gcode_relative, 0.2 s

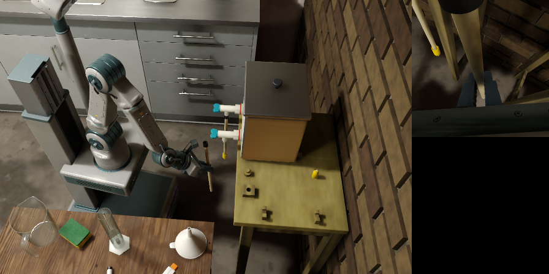R 485 -8 760, 62 38 -69, 66 -73 19, 10. Base. Camera 696 -789 2021, -16 58 -80, 97 25 -2

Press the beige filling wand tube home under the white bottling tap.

G91 G1 X27.7 Y25.1 Z-17.0 A5.3 B3.4 C-6.7 S0.0
